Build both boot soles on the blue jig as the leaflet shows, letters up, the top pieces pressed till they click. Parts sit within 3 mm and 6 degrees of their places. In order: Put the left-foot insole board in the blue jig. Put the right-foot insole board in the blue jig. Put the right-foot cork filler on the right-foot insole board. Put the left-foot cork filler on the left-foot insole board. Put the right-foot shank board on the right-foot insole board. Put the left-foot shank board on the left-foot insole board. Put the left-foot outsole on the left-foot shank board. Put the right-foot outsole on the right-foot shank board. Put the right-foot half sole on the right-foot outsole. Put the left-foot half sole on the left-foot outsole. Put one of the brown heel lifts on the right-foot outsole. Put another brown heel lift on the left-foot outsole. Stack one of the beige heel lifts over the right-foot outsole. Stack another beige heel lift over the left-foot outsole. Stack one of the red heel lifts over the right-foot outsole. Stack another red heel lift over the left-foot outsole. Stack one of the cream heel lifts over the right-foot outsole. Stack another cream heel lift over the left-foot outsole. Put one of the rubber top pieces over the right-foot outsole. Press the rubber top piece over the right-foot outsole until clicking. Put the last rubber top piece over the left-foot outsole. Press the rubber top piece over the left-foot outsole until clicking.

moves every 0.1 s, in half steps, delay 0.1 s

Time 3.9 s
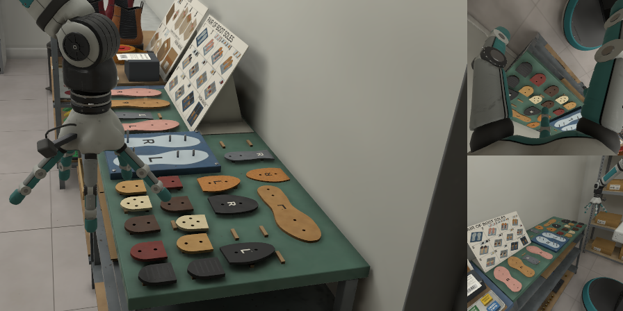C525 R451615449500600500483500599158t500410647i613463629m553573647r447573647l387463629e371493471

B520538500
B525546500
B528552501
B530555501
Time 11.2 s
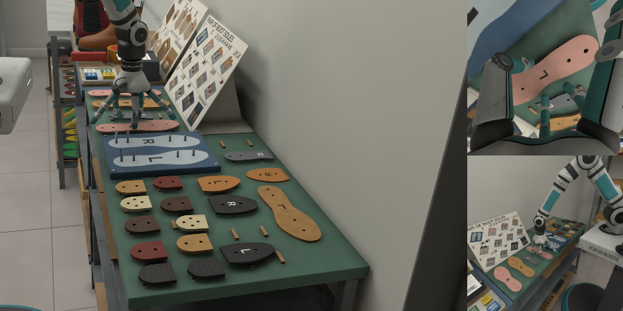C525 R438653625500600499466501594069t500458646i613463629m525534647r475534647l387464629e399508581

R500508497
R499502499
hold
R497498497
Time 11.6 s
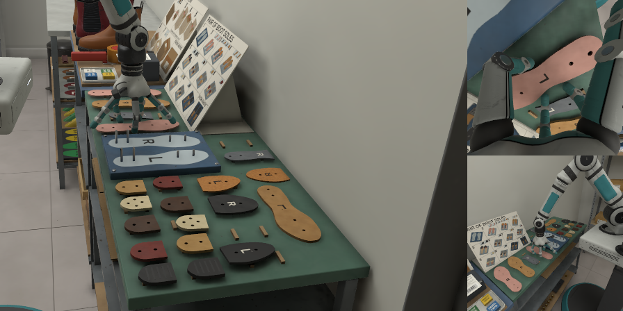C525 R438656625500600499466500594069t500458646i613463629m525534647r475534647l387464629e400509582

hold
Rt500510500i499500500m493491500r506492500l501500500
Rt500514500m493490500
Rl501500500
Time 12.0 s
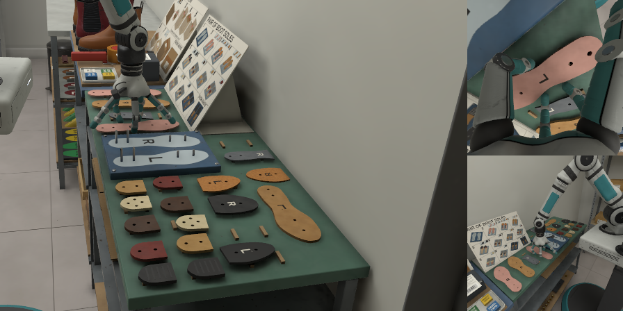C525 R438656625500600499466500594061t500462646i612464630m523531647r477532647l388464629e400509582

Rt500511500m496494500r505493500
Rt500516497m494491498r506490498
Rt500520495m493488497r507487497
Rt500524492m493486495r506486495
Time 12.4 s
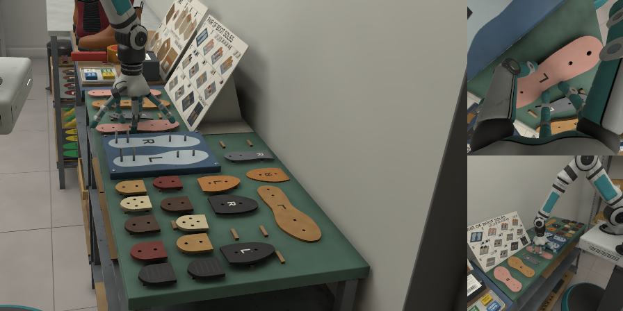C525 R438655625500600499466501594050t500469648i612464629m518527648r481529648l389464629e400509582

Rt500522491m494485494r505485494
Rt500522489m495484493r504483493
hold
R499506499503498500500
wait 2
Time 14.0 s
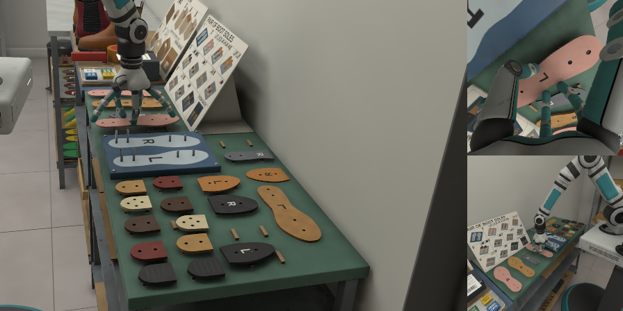C525 R438651625500600500465500594047t500471648i612464629m517527648r482528648l389464629e398506579

R516446455
R526452433
R533462418
R537476408
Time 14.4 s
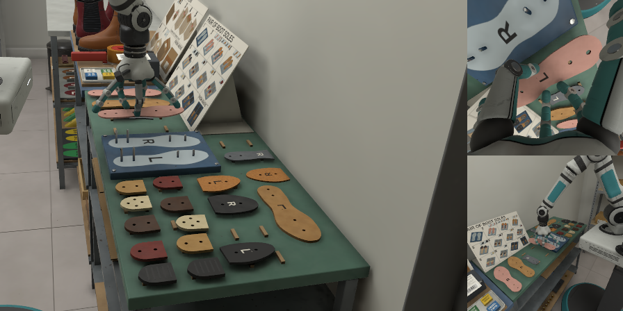C525 R442639614500600501466500594047t500471648i612464629m517527648r482528648l389464629e394500570

R539488403
R540494402
R540496402
R540498405
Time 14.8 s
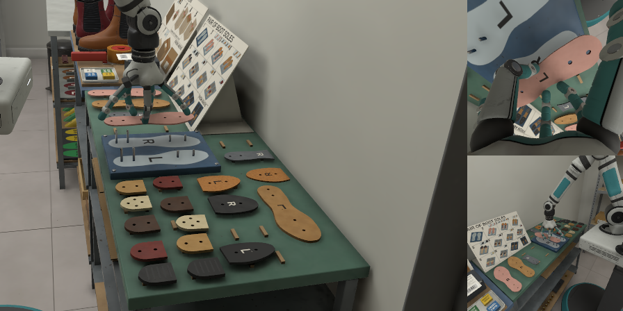C525 R451637594500600501466499594047t500471648i612464629m517527648r482528648l389464629e394497560

R536500409
R533500418
R528502432
R522504446
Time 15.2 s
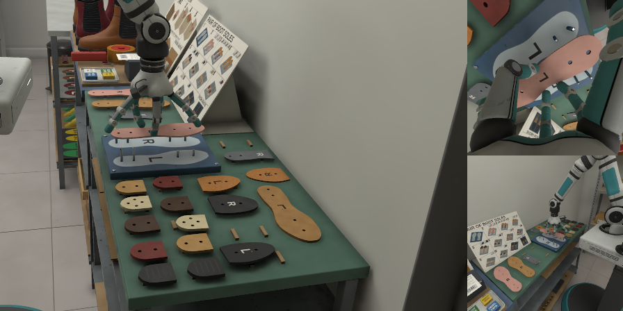C525 R458637576500600501466499594047t500471648i612464629m517527648r482528648l389464629e397496553

R512508465
R505510480
R500508492
hold
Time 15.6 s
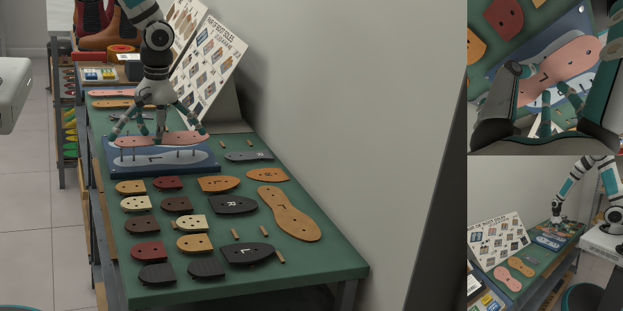C525 R461639569500600500465500594047t500471648i612464629m517527648r482528648l389464629e400497550

hold
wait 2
R500500497
R499504496
R497506497500502500500
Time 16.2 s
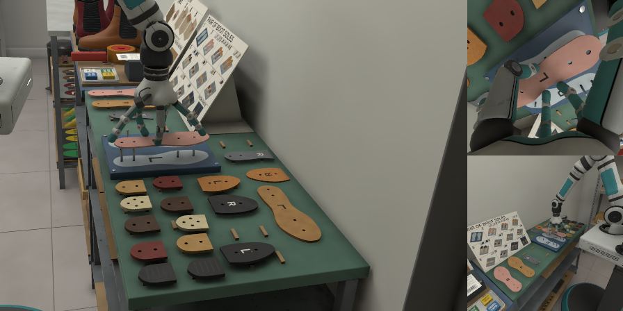C525 R461640569500600500465500594047t500471648i612464629m517527648r482528648l389464629e400497550

R497508497
R497508497
R497506497
R497506497
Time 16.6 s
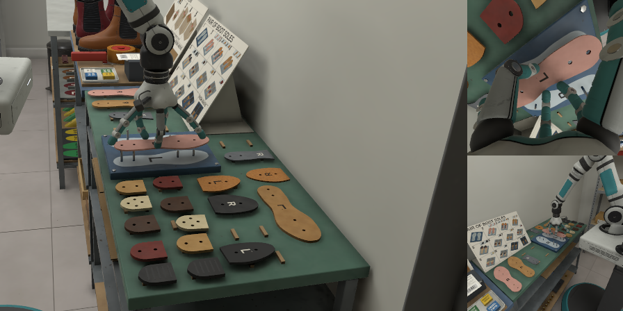C525 R461642569500600500466500594047t500471648i612464629m517527648r482528648l389464629e402498551

R497506497
R500506497
R500508497
R499510499
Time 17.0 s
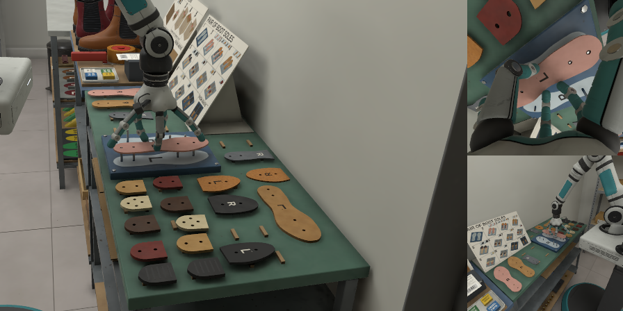C525 R461643569500600500466500594047t500471648i612464629m517527648r482528648l389464629e403499551

R499510499
R497510497
R497510497
R499508499
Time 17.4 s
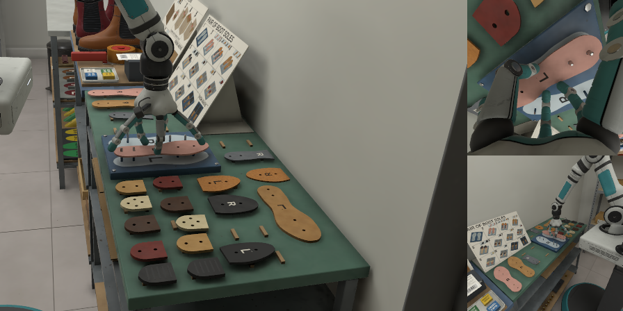C525 R461646569500600500466500594047t500471648i612464629m517527648r482528648l389464629e405500552

R499506499
R499508499
R497510497
R499510499
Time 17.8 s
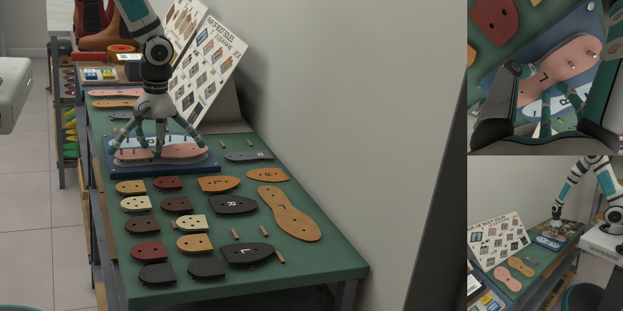C525 R461648569500600500466500594047t500471648i612464629m517527648r482528648l389464629e406501552

R499508499
R500508497
R499510496
R499508499
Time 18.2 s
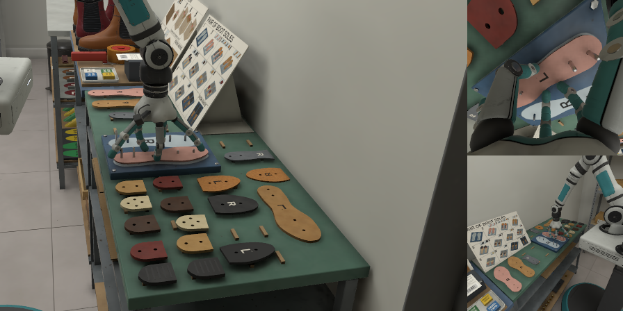C525 R461650569500600500466500594047t500471648i612464629m517527648r482528648l389464629e408502553

hold
hold
hold
Rt500500499m501499499r499499499
Rt500500499m500499500r500499500
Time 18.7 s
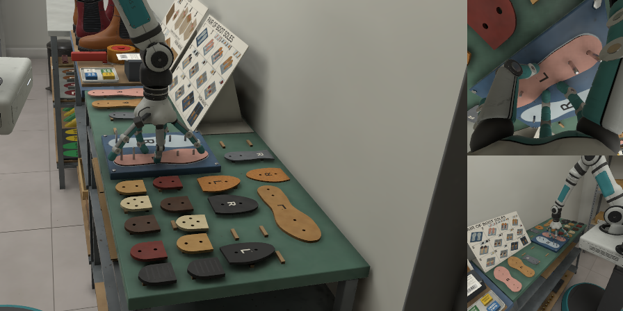C525 R461652569500600500466500594047t500471648i612464629m517527648r482528648l389464629e409503553

Rt500499500m500501500r500501500
Rm501501500r499501500
Rt500499500m501502500r499502500
R497500497t500498500
Rt500494500m503504500r497504500
Rt500489500m505505500r495505500
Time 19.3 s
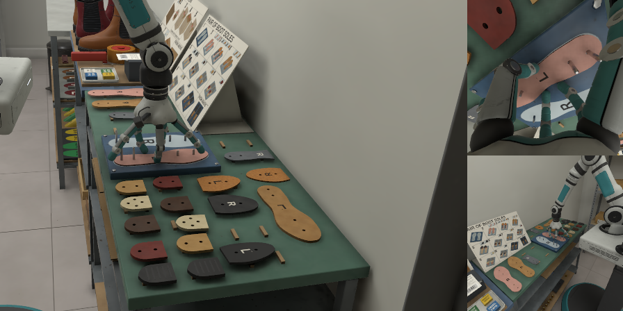C525 R461652569500600500466500594050t500470647i612464629m518528647r481530647l389464629e409503553

Rt500485499i501500500m506506499r494506499l499500500
Rt500490499m504503499r496503499
Rt500498499r498500499
Rt500502500r500498500
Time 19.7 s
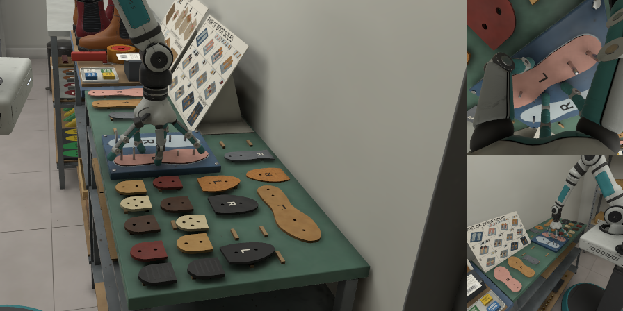C525 R461652569500600500466500594068t500457647i613463629m523533647r476535647l387464629e409503553

Rt500503500
hold
Rt500501500
hold
R500496497
R500494497
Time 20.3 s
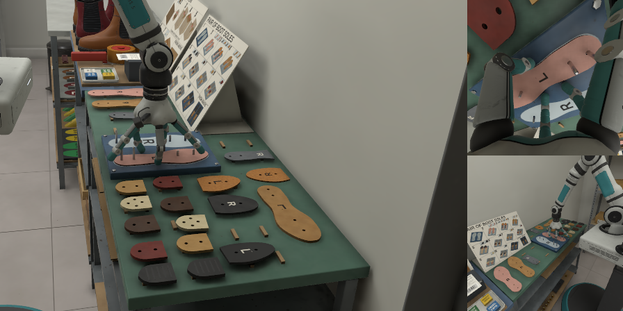C525 R461652569500600500466500594066t500459646i613463629m524533646r476533647l388464629e409503553

R499488499
R496478501
R493468513
R486466534
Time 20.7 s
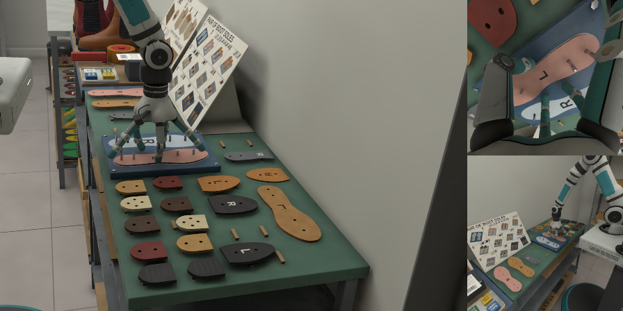C525 R461649569500600500466500594065t500459646i613463629m524533646r476533647l388464629e407502553

R477470558
R468480581500502500500
R463490595
R460496604
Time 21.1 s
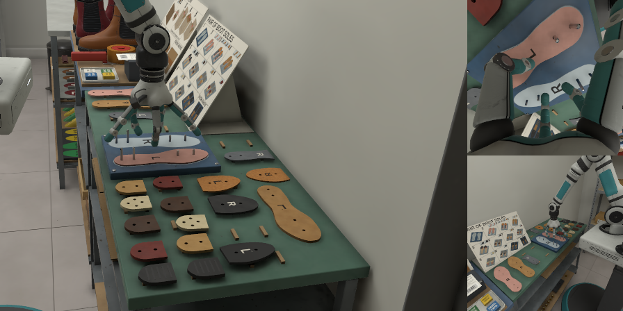C525 R457643581500600500467500594065t500459646i613463629m524533646r476533647l388464629e401499556

R459498605
R460498604
R460498604501502501500
R459498605
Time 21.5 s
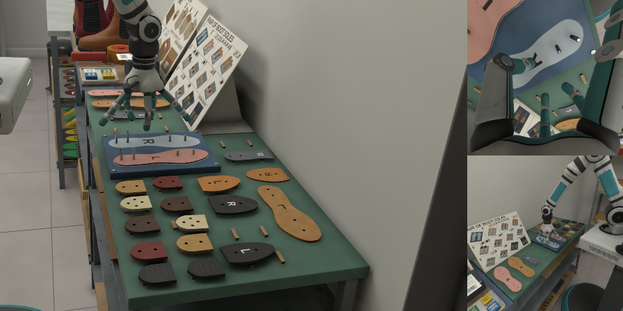C525 R449643604500600499467501594065t500459646i613463629m524533646r476533647l388464629e398500566

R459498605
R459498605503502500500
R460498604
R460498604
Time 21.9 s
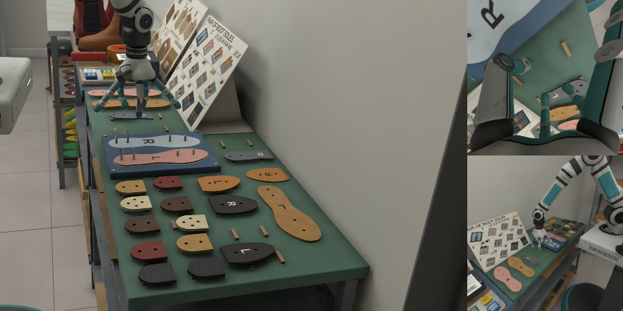C525 R440643627500600499469501595065t500459646i613463629m524533646r476533647l388464629e396504577

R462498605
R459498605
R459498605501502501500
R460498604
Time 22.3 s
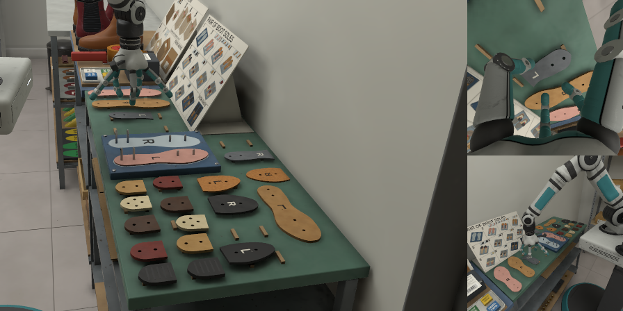C525 R432643650500600499469501595065t500459646i613463629m524533646r476533647l388464629e393510588

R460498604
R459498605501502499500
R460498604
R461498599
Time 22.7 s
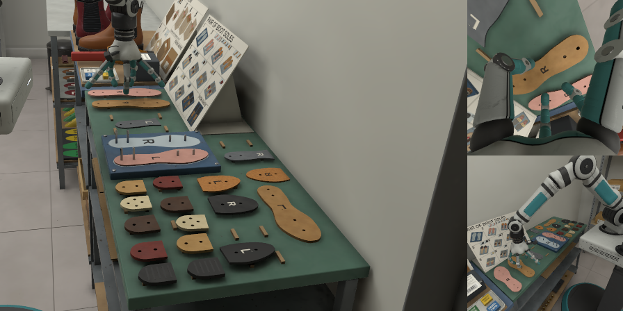C525 R424643673500600499470501596065t500459646i613463629m524533646r476533647l388464629e390519600

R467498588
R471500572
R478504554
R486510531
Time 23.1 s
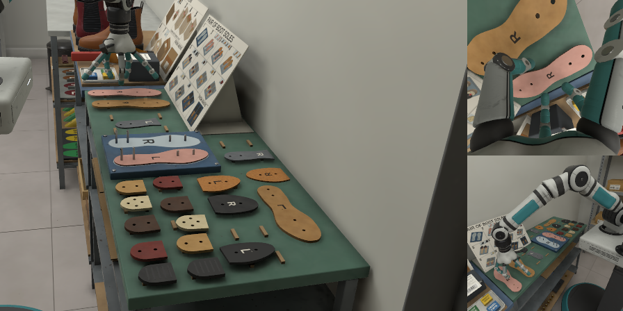C525 R417643693500600499471501596065t500459646i613463629m524533646r476533647l388464629e387529610

R492512514
hold
R500498500
hold
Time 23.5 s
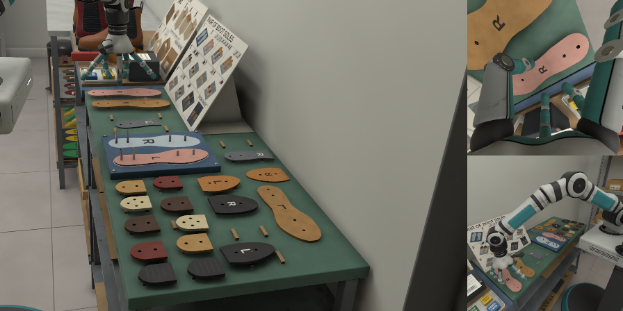C525 R415646698500600499471501596065t500459646i613463629m524533646r476533647l388464629e387534613

hold
hold
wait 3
R499508499
R499520499
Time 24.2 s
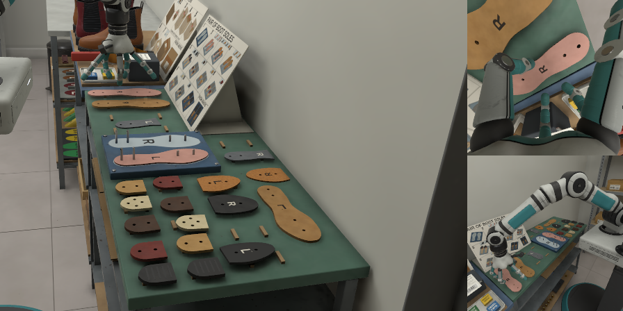C525 R415646698500600500471500596065t500459646i613463629m524533646r476533647l388464629e387534612

R499530499
R500532500
R499528499
R500522497
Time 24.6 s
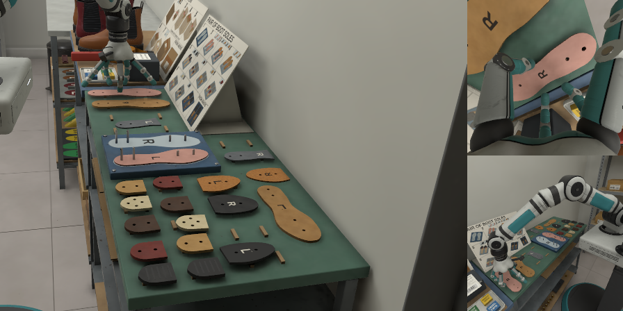C525 R415653698500600500471501596065t500459646i613463629m524533646r476533647l388464629e387537614

R500514497
R500508497
R497502497
hold
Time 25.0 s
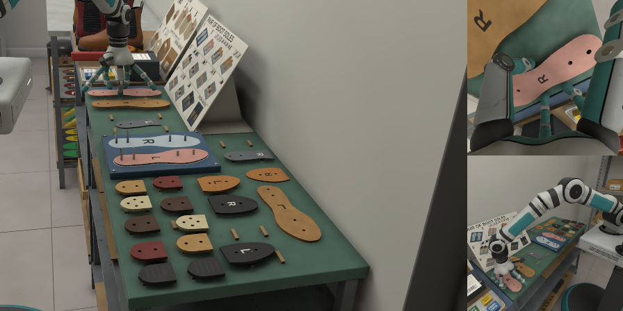C525 R415656698500600500471500596065t500459646i613463629m524533646r476533647l388464629e388540615

hold
hold
Rt500512500i499500500m494492500r506492500l501500500
hold
hold
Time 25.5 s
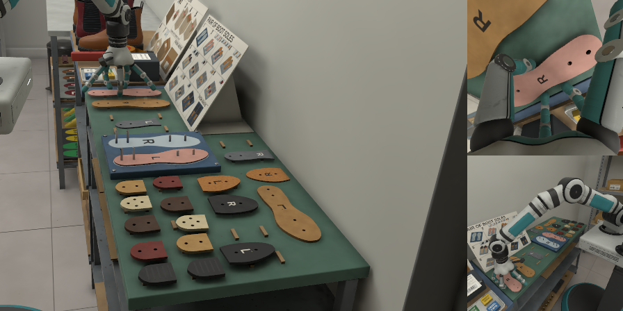C525 R415656698500600500471500596058t500464647i612464630m522530647r478530647l388464630e388540615

Rt500510499m496494500r505492499
Rt500515497m496491499r506488497
Rt500519495m495489498r507485496
Rt500521493m495487497r507484495
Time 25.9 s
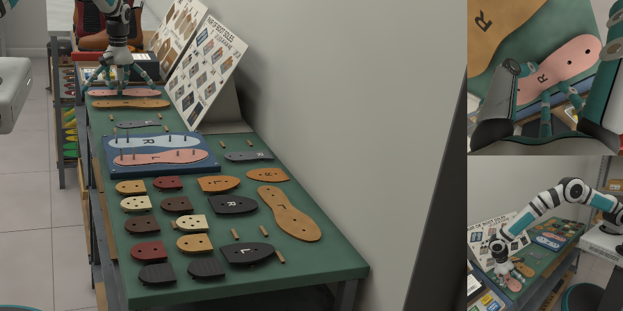C525 R415655698500600500471500596046t500471648i612464629m518526648r482527648l389464629e388539615

Rt500519492m495487495r506483493
Rt500519490m496486493r505481491
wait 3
R499502496
R500500497
R500498497
R499494496
R499490496
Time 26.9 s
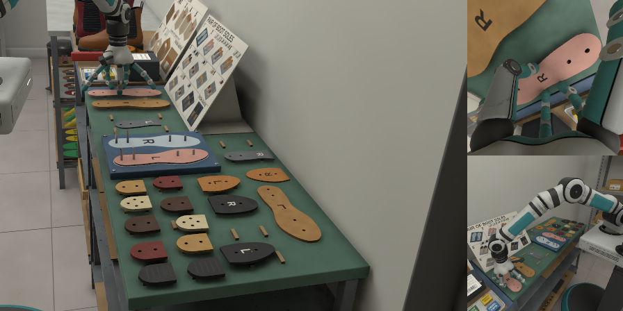C525 R415655698500600500471501596046t500470648i612464629m518526647r482526647l389464629e388539615

R500484497
R500476497
R500468494
R503456486
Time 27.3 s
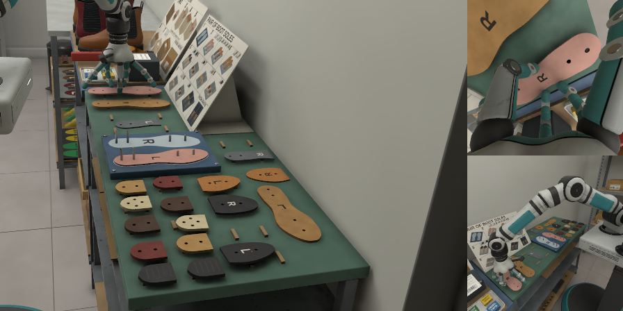C525 R415652698500600500471500596046t500470648i612464629m518525647r483526647l389464629e387538614

R507448473
R516444452
R523448430
R530462412
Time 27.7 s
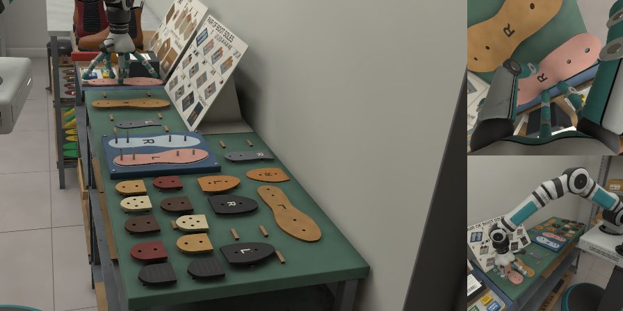C525 R417643693500600500471500596046t500470648i612464629m518525647r483526647l389464629e387528609

R533476403
R536488401
R536492401
R536496398
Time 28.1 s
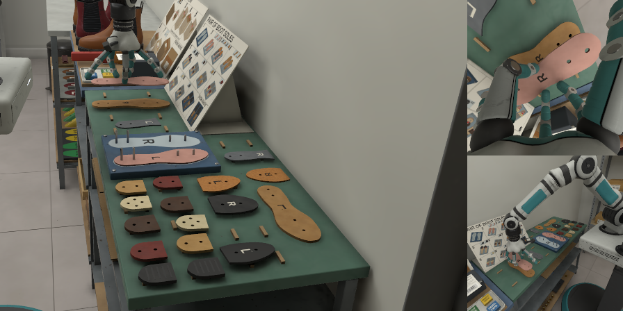C525 R424637673500600500471500596046t500470648i612464629m518525647r483526647l389464629e389515597

R536498398
R536498398
R536498398
R534498399
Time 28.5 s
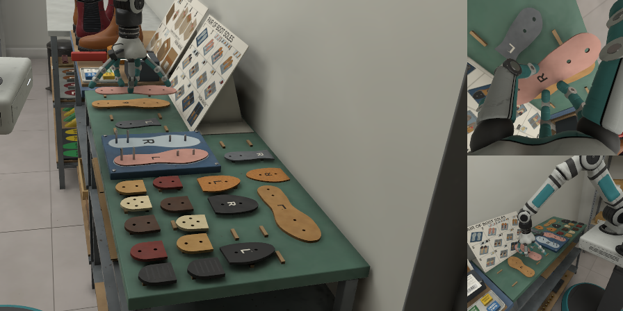C525 R432637652500600500471500596046t500470648i612464629m518525647r483526647l389464629e391507586

R534498399
R537498399
R537498399
R534498399
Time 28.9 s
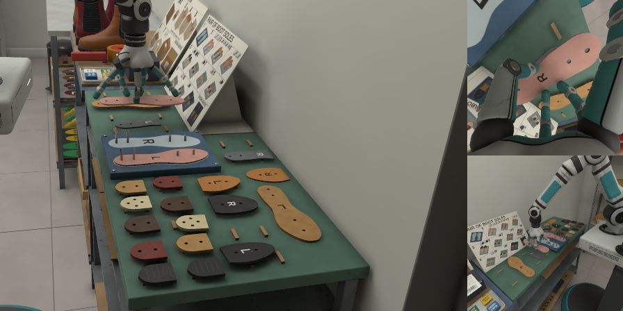C525 R440637630500600500471500596046t500470648i612464629m518525647r483526647l389464629e393502575

R534496399
R533498403
R530498412
R526502428
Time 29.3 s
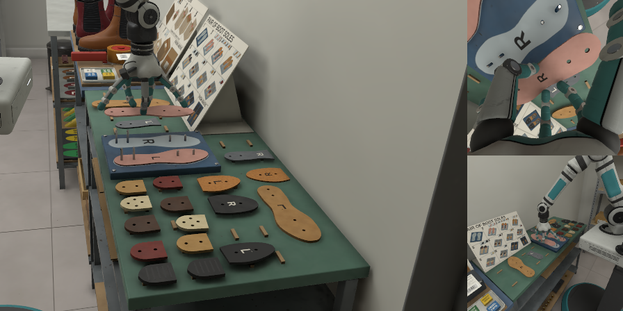C525 R448637609500600500471500596046t500470648i612464629m518525647r483526647l389464629e395499565

R519504443
R512508462
R505510477
R501508490
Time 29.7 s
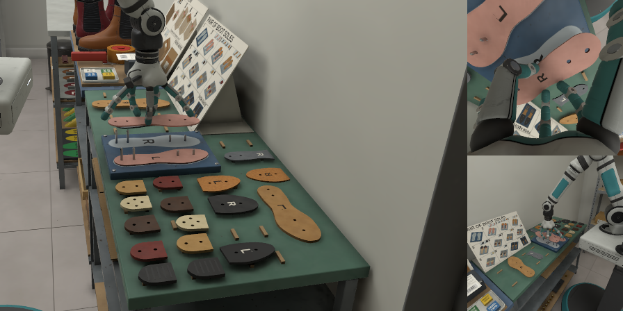C525 R452638597500600500471500596046t500470648i612464629m518525647r483526647l389464629e396498561

hold
hold
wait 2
R499500499
R499504499
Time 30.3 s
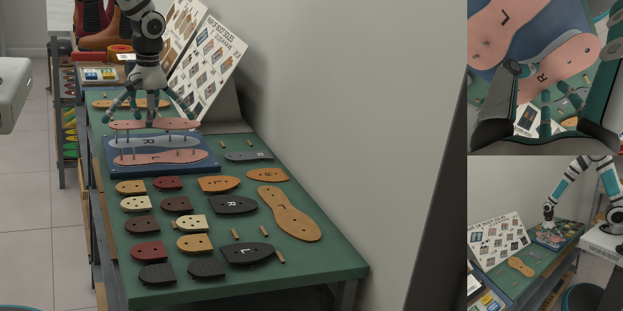C525 R453639596500600500471500596046t500470648i612464629m518525647r483526647l389464629e397498561

R499508499
R500508497
R500508497
R499506496
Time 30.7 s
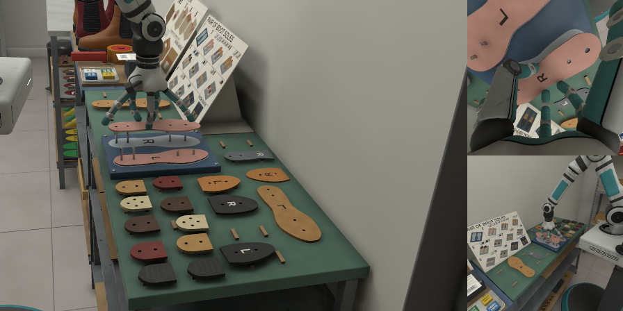C525 R453641596500600500471500596046t500470648i612464629m518525647r483526647l389464629e398499562

R497506497
R499506499
R499508499
R499508499
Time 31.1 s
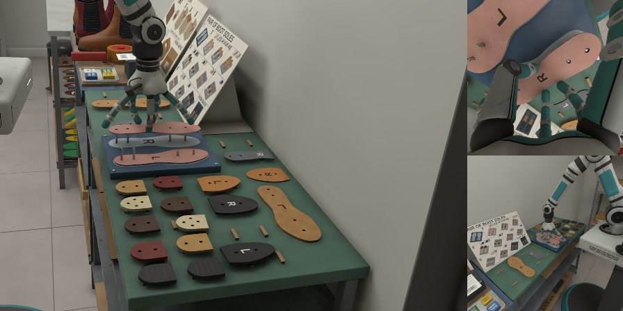C525 R453643596500600500471500596046t500470648i612464629m518525647r483526647l389464629e400500562

R497508497
R497510497
R500510497
R500510497
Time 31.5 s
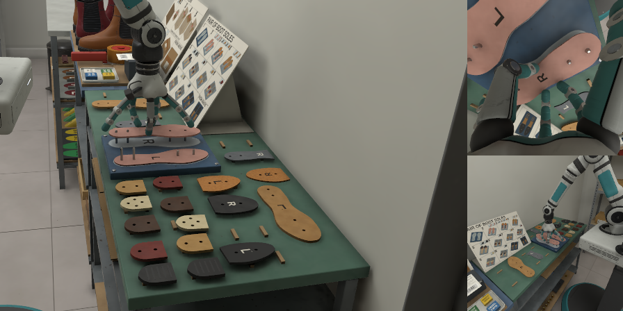C525 R452645596500600500471500596046t500470648i612464629m518525647r483526647l389464629e401501563

R499508499
R499506499
R499506499
R497508497
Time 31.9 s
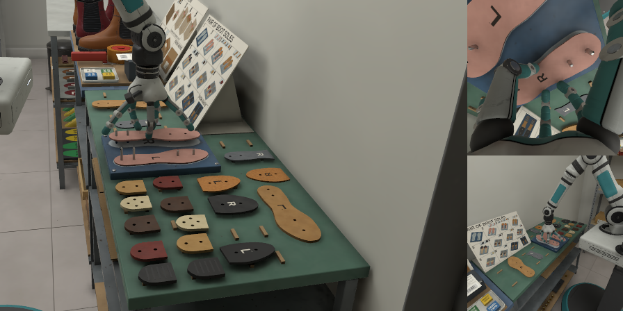C525 R453647596500600500471500596046t500470648i612464629m518525647r483526647l389464629e402502564

R497510497
R499510499
R500510497
R500510497
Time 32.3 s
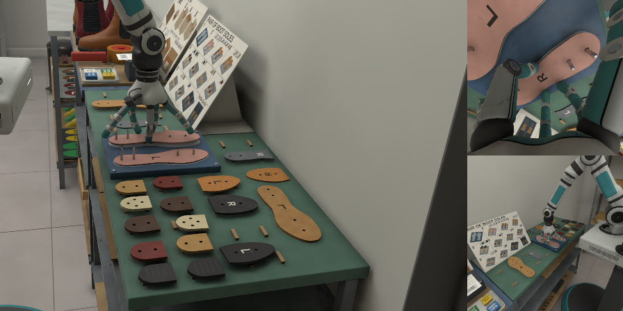C525 R453650596500600500471500596045t500470648i612464629m517525647r483526647l389464629e404503565

R499508499
hold
hold
hold
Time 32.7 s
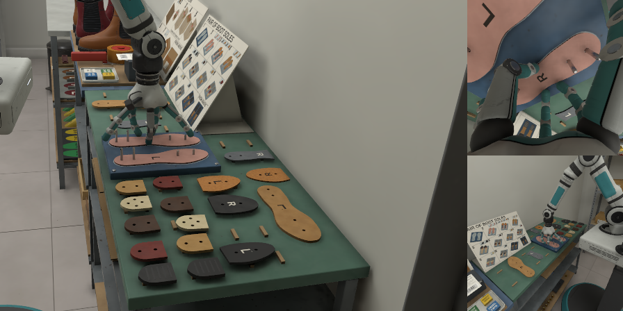C525 R453652596500600500471500596045t500470648i612464629m517525647r483526647l389464629e405504566

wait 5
Rt500501500m501500500r500499500
Rt500501500m500499500r500499500
Rt500499500m500501500r500501500
Rm501501500r499501500
Rt500498500
Rt500497500m501502500r498502500
R499498496500502500500t500493500m503504500r497504500
Rt500491500m504504500r497504500l499500500
R499498499500500500500t500493499i501500500m503503500r497502499
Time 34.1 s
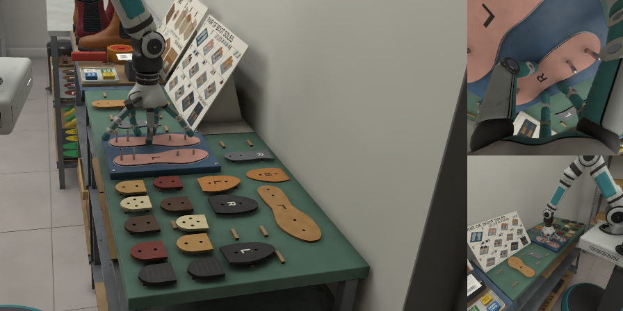C525 R453652596500600499472501596053t500465647i612464629m519528647r481529647l389464629e405504566

R499498499t500499499m502501500l500500501
Rl499500500
Rt500502500
hold
